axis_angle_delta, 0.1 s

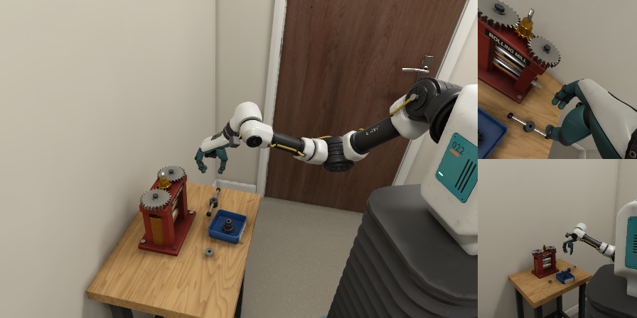R 506 -430 159, 0 0 -100, 94 -35 0, 38, tips 15 20 124, 24 73 125, 6 73 125, -10 40 66, -22 39 60. Base. Camera 580 413 789, -15 -81 -57, -99 16 4

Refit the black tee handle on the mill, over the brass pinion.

position: -0.4 -0.2 -5.3; rotation: 0.11 0.08 -0.99 0.5; gripper: 3.8; thumb: 0.0 0.0 0.0; little: 0.0 0.0 0.0
base: 0.0 0.0 0.0
